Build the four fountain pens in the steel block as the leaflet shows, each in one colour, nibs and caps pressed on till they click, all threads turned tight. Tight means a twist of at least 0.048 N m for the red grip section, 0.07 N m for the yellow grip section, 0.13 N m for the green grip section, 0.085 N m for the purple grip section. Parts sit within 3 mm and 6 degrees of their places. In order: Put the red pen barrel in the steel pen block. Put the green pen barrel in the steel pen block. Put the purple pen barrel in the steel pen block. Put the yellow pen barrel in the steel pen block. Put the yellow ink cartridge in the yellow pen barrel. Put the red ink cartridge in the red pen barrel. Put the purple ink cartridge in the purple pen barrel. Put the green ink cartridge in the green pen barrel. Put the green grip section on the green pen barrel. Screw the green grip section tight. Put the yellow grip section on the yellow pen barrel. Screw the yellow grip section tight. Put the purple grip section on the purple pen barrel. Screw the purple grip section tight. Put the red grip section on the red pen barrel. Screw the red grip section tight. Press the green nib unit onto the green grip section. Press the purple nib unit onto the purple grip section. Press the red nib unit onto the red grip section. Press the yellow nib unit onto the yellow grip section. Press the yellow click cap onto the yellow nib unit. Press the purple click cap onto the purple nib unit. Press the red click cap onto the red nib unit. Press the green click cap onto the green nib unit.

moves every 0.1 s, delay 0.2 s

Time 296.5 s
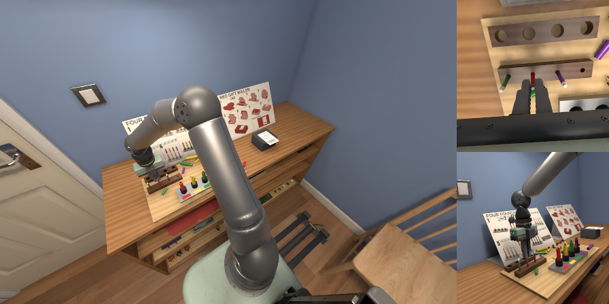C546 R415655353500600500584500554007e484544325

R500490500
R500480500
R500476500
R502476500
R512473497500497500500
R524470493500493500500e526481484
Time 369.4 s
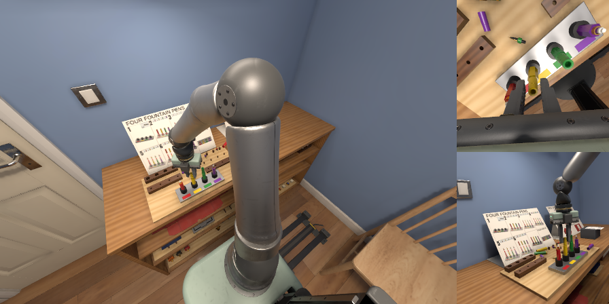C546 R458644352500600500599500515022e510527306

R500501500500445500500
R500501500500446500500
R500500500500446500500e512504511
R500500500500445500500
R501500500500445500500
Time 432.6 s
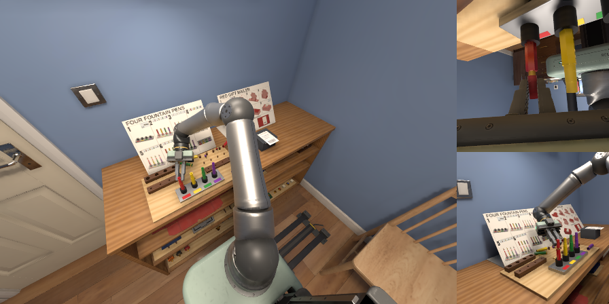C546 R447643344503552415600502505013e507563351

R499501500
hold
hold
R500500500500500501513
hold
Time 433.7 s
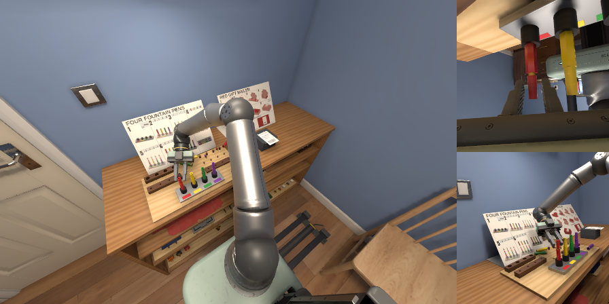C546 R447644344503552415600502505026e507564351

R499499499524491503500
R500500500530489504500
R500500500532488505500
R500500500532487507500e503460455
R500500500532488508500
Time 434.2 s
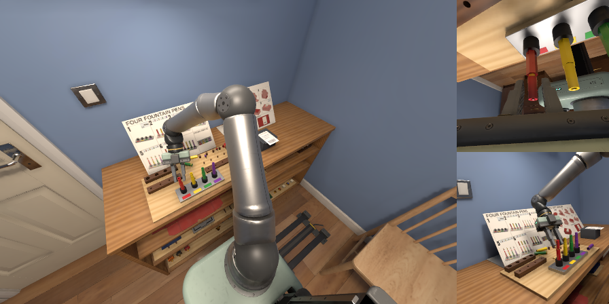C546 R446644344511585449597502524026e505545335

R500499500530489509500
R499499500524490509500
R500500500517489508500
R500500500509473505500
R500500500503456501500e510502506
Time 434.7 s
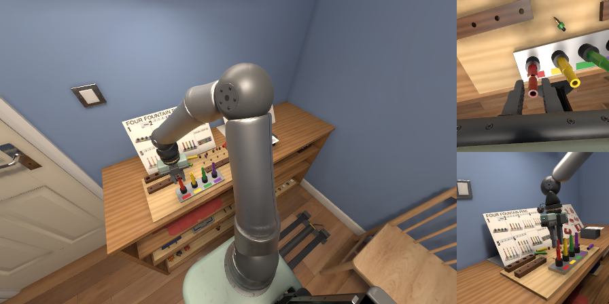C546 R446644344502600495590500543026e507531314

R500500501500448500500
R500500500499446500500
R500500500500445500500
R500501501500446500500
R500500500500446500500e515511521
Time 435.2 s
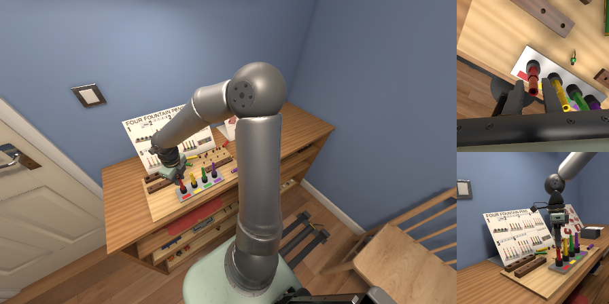C546 R446644344500600500514500599026e514531316

R500500500500446500500
R501500500500446500500
R500500500500445500500e516517524
R500500500500446500500
R500500500500446500500
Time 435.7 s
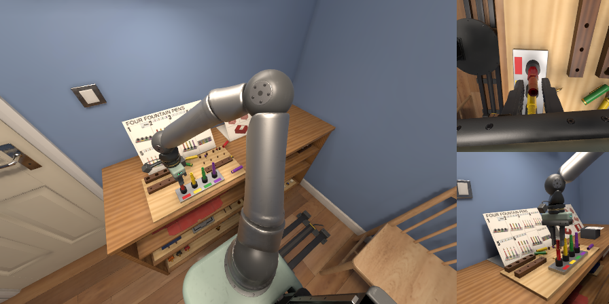C546 R446644344500600500428500570026e520537325

R500501500500446500500
R500501501500446500500e514525525
R500500500500446500500
R500500500500449500500
R500500500500469500500
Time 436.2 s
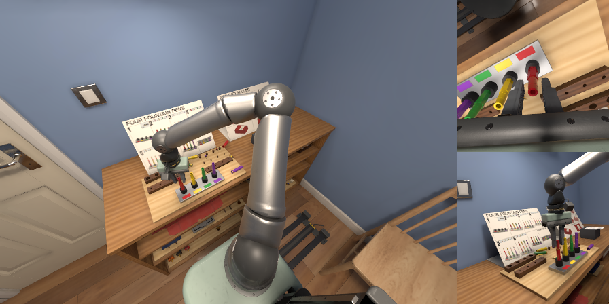C546 R446644344500600500407500463026e530551341

R500500500500490500500
hold
hold
R500500500500501500485
hold
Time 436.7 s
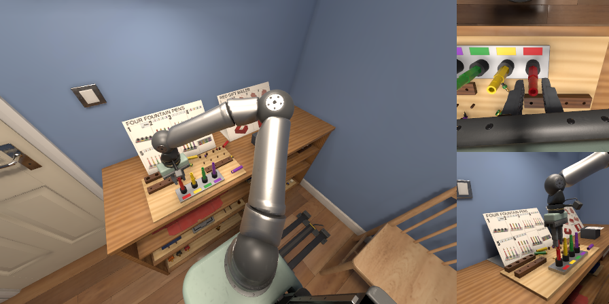C546 R446644344500600500421500439026e532554344

hold
hold
R500501499500512500500
R500501499500534500500e493486489
R500501500500549500500
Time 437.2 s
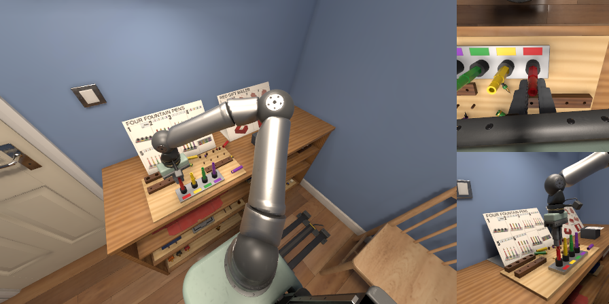C546 R446644344500600500419500441013e531554343

R500501500500554500500
R500501500500555500500
R500501500500555500500
R500501500500554500500e485483478
R500501500500554500500
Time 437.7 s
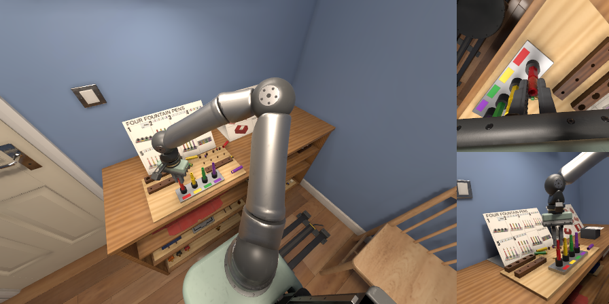C546 R446644344500600500409500542013e524541330

R500501500500554500500
R500501500500554500500
R500501500500555500500e485489482
R500501500500555500500
R500501500500554500500
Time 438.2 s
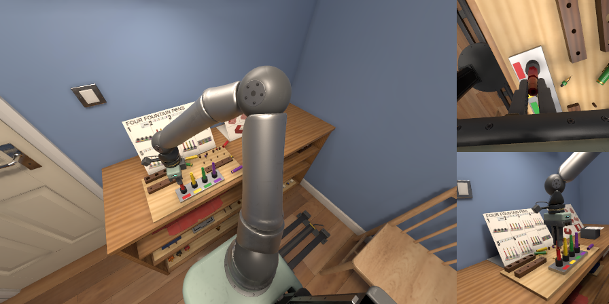C546 R446644344500600500490500600013e515533319

R500500500500554500500
R500500500500554500500
R500501500500554500500e490497490
R500501500500554500500
R500500500500554500500
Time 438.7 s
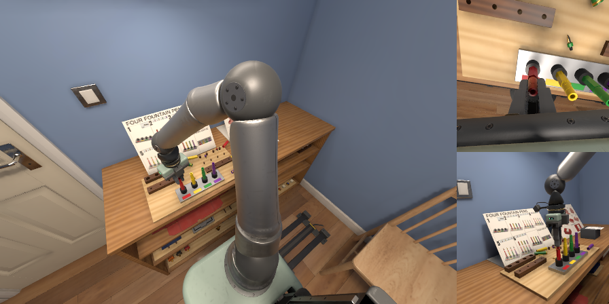C546 R446644344500600500575500566013e509529311

R499500500500554500500
R500501500500555500500
R500500500500554500500
R500500500500554500500e495499495
R500501500500555500500
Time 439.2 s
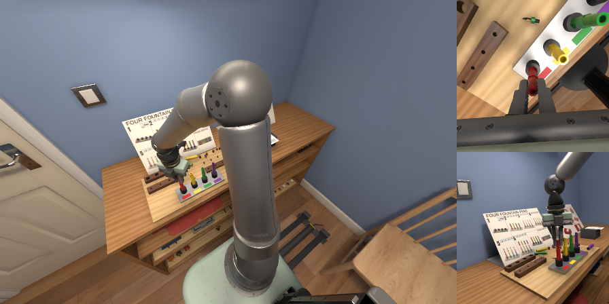C546 R446644344500600500595500469013e504528305

R500500500500555500500
R500500500500554500500
R500500500500554500500
R500500500500542500500
R500500500500520500500
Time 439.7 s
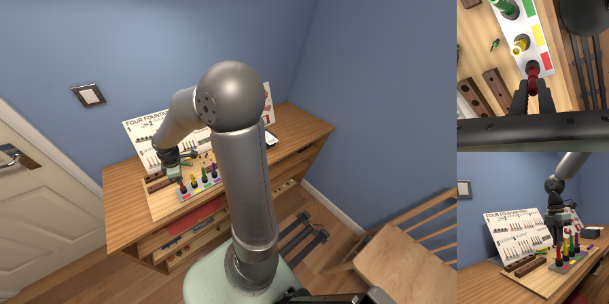C546 R446644344500600500510500401013e500527301

hold
hold
R500500500500499500509
hold
hold
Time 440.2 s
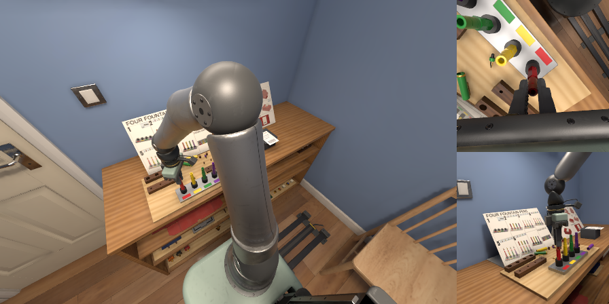C546 R446644344500600500493500400021e500527301

hold
R500500500500496500500
R500500500500477500500
R500501500500456500500e506501507
R500501500500448500500
R500500500500446500500
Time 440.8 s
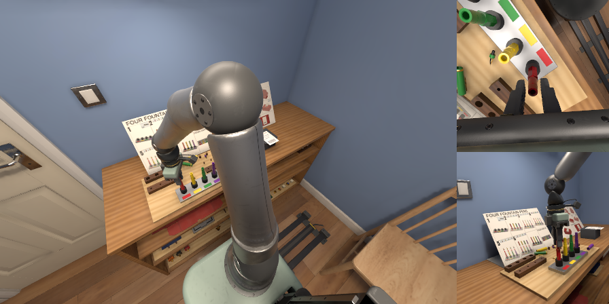C546 R446644344500600500518500402022e501527302

R500499500500445500500
R500500500500446500500
R500500500500446500500e508502509
R500500500500445500500
R501500501500446500500
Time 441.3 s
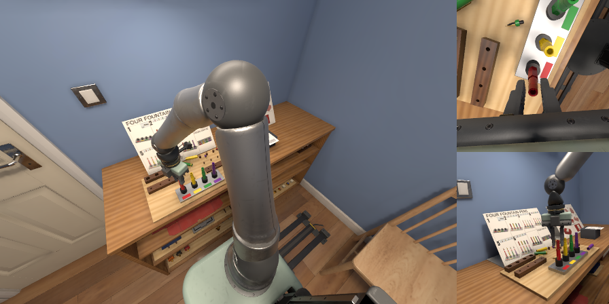C546 R446644344500600500594500465022e504528306

R500500500500446500500
R500500500500446500500e510504512
R500501500500445500500
R500500500500446500500
R500500499500446500500
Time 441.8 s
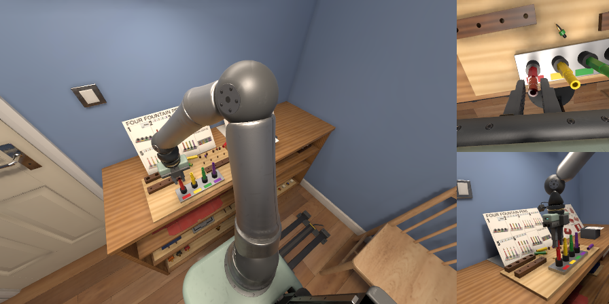C546 R446644344500600500583500556022e508529310

R500500500500446500500e514508518
R500500500500445500500
R500500501500445500500
R500500500500446499500
R500500500500446500500e516515522
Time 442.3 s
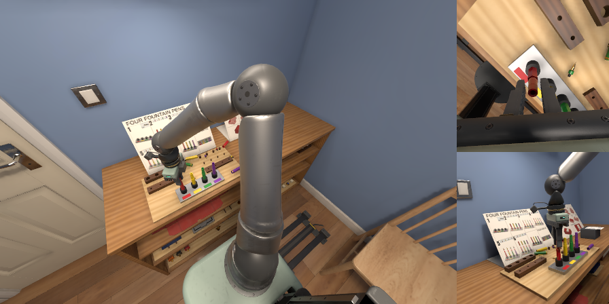C546 R446644344500600500493500600022e515533318

R500501500500446500500
R501501500500446500500
R500500500500446500500
R500500500500446500500e515523525
R500500500500446500500
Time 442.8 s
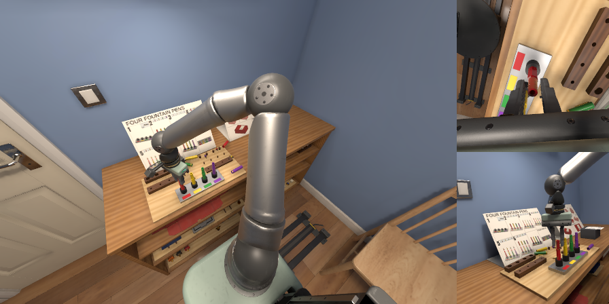C546 R446644344500600500410500544022e524541330

R500500500500445500500
R500500500500450500500
R500501500500469500500
R500501500500490500488
hold
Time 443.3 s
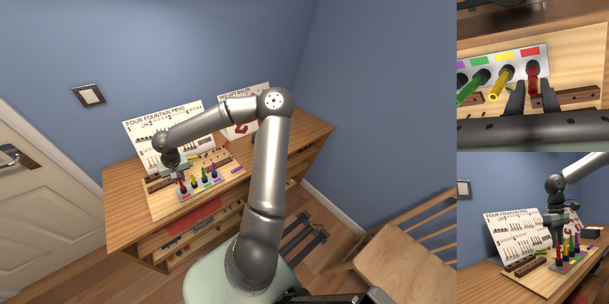C546 R446644344500600500418500442022e531554343

hold
hold
R500500500500504500500
R500500499500523500500e496492493
R500500499500543500500
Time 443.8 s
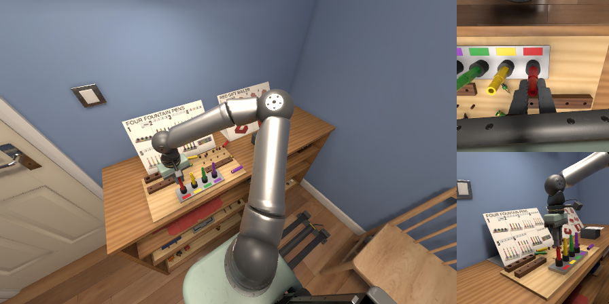C546 R446644344500600500420500440013e531554343

R500500500500553500500
R500500500500554500500
R500500500500554500500
R500500500500554500500e485481479
R500500500500554500500
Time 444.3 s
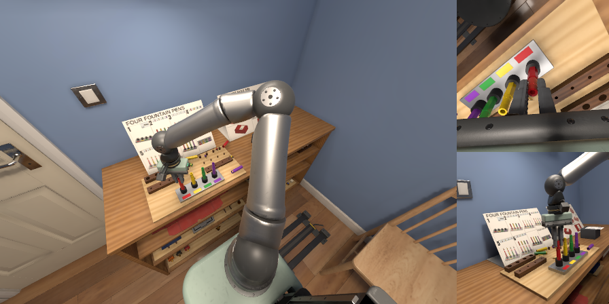C546 R446644344500600500402500521013e525542332

R500500500500555500500
R500500500500555500500
R500500500500554500500e485489481
R500500500500554500500
R500500500500554500500
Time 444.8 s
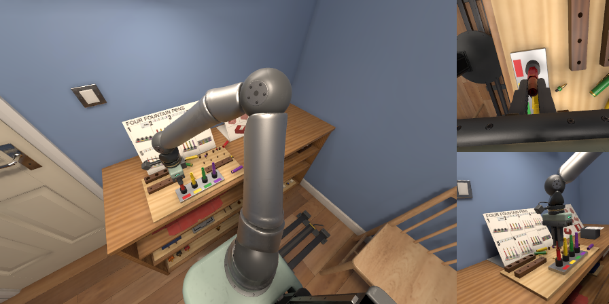C546 R446645344500600500460500592013e518535322

R500500500500554500500
R500500500500554500500
R500500500500555500500e490496489
R500500500500555500500
R500500500500554500500
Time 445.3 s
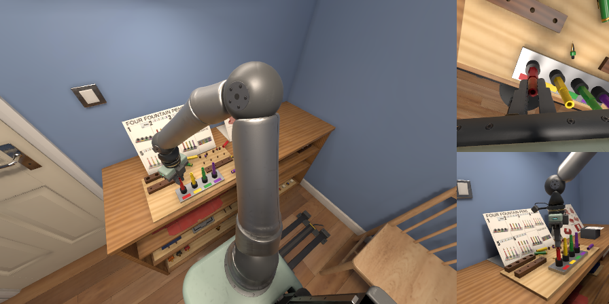C546 R446645344500600500567500574013e509529311

R500500500500554500500
R500500500500554500500
R500500500500554500500
R500500500500554500500
R500500500500554500500e495499495
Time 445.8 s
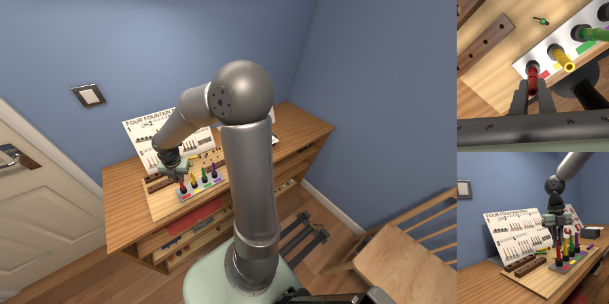C546 R446645344500600500598500479013e504528305

R500500500500554500500
R500500500500555500500
R500500500500555500500
R500500500500550500500
R500500500500531500500
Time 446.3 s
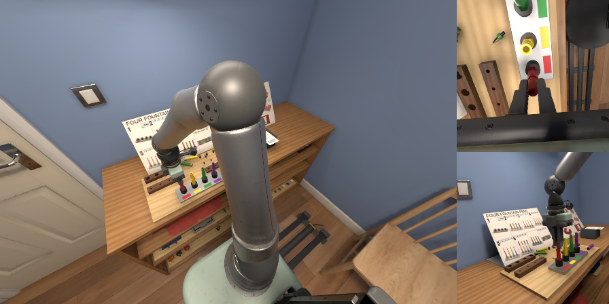C546 R446645344500600500540500408013e501527302

hold
R500500500500501500500
hold
R500500500500500500510
R500500500500500500509
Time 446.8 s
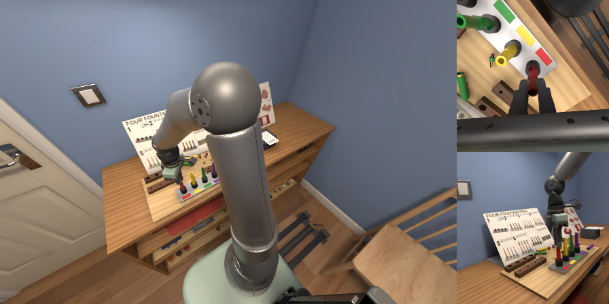C546 R446645344500600500493500400013e499527301

hold
hold
R500500500500496500500
R500500500500477500500
R500500500500456500500e506501507
R500500500500447500500
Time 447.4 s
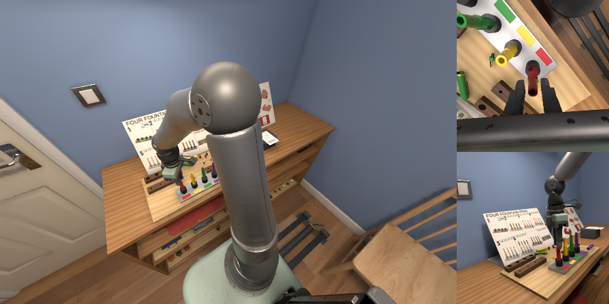C546 R446645344500600500500500400022e500527301

R500500500500446500500
R500500500500446500500
R500500500500446500500
R500500500500445500500e509502509
R500500500500445500500
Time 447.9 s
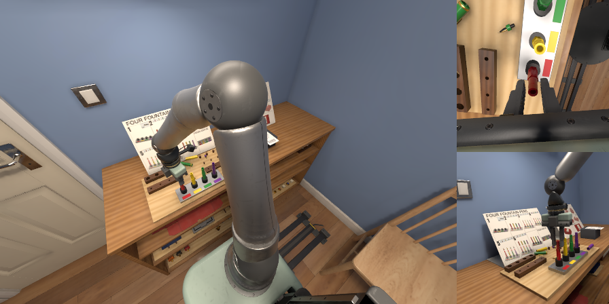C546 R446645344500600500584500446022e503528305

R500500500500446500500
R500500499500446500500
R500500500500446500500
R500500501500446499500e511505514
R500500500500446499500
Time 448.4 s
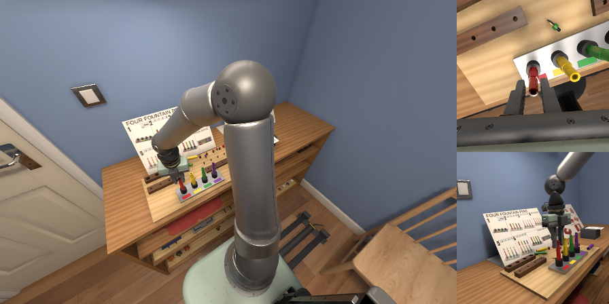C546 R446645344500600500588500547022e508529310

R500500500499446500500
R500500500499445500500
R500500500500445500500e515509518
R500500500500446500500
R500500500500446500500
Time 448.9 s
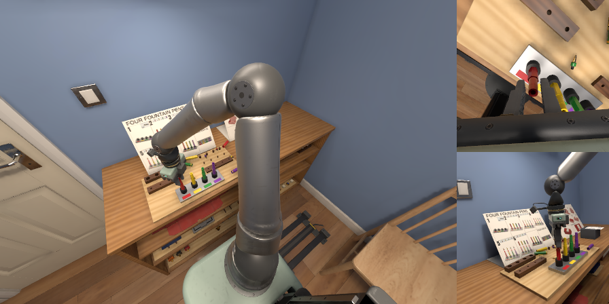C546 R446645344500600500504500600022e515533318

R500500500500446500500
R500501500500446500500e517516524
R500501500500446500500
R500500500500445500500
R500500500500446500500
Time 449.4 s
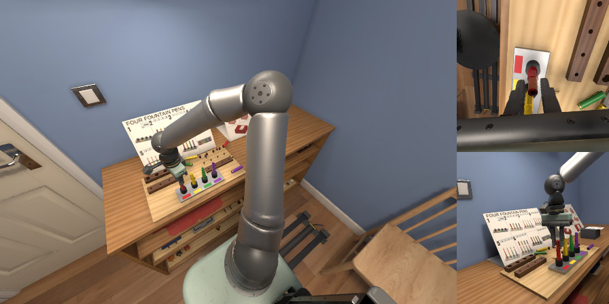C546 R446645344500600500422500562022e522539328

R500500500500446500500e515524524
R500500500500446500500
R501500500500450500500
R500501500500469500500
R500501500500489500488
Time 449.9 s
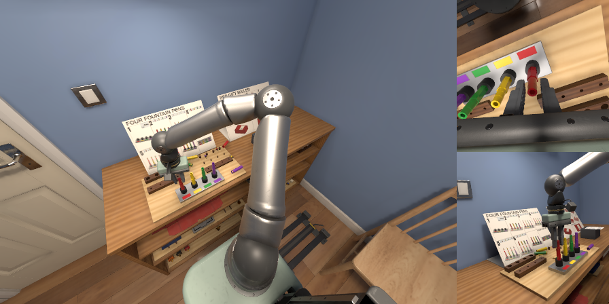C546 R446645344500600500411500455022e531553342

hold
hold
hold
R500500500499504500500
R500500500499524500500
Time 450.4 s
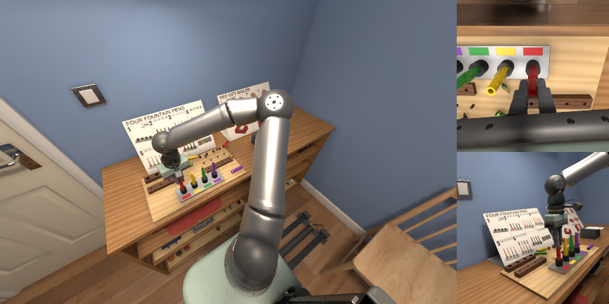C546 R446645344500600501421500439013e531554344

R500500499500544500500
R500500499500553499500e488477480
R500500500500554500500
R500500500500554500500
R500500500500554500500
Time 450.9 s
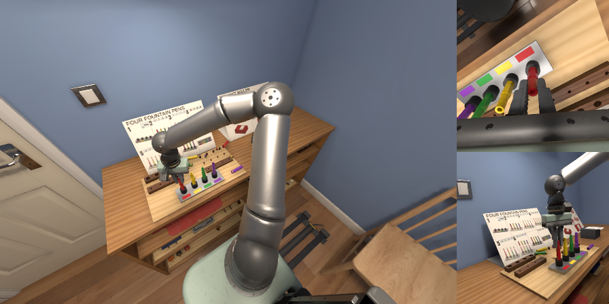C546 R446645344500600500401500511013e526545335

R500500500500554500500e485483478
R500500500500554500500
R500500500500555499500
R500500500500554499500
R500500500500554500500e486490482
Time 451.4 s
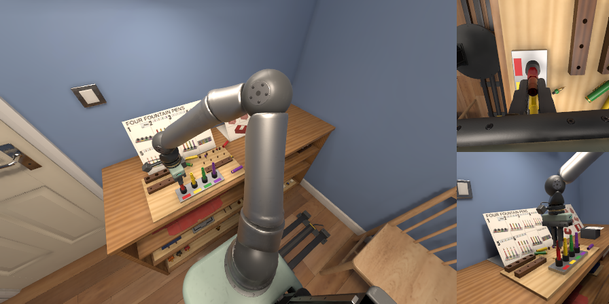C546 R446645344500600500450500587013e520536324

R500500500500554500500
R500500500500554500500
R500500500500554500500
R500500500500555500500e490495488
R500500500500555500500
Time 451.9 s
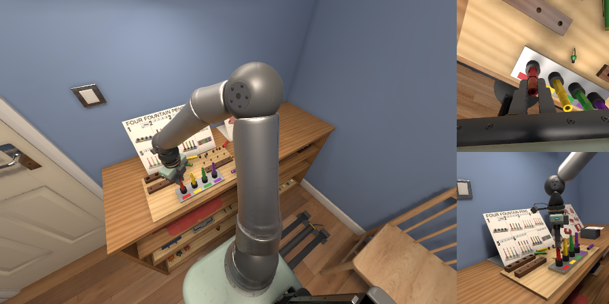C546 R446645344500600500550500586013e511531314

R500500500500554500500
R500500500500554500500
R500500500500554500500
R500500500500554500500
R500500500500554500500e495499494
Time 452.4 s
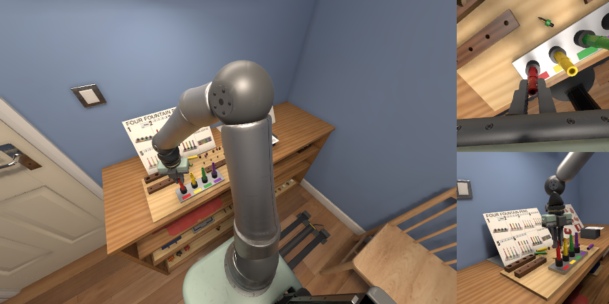C546 R446645344500600500599500489013e504528306

R500500500500554500500
R500500500500555500500
R500500500500555500500
R500500500500554500500
R500500500500550500500
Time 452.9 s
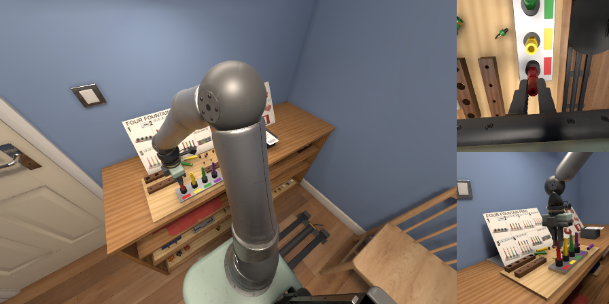C546 R446645344500600500540500408013e501527302

R500500500500531500500
R500500500500511500500
hold
hold
R500500500500499500510
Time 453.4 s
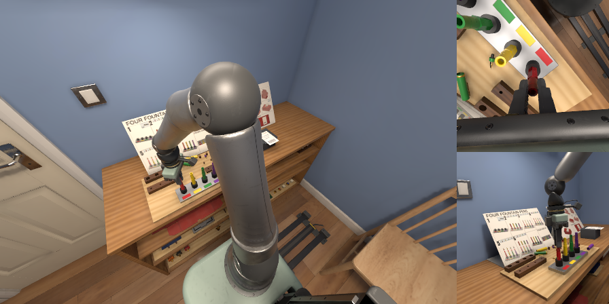C546 R446645344500600500492500400013e499527301

R500500500500499500509
R500500500500500500500
hold
R500500500500496500500
R500500500500477500500
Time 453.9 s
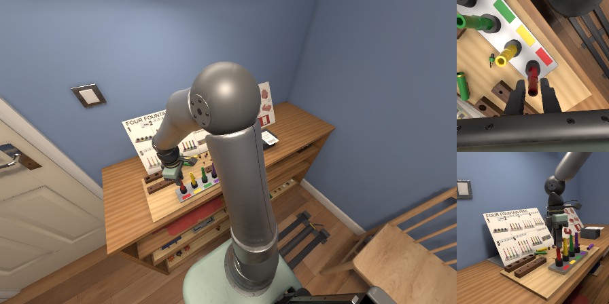C546 R446645344500600500493500400022e499527301

R500500500500456500500e506501507
R500500500500447500500
R500500500500446500500
R500500500500446500500
R500500500500446500500
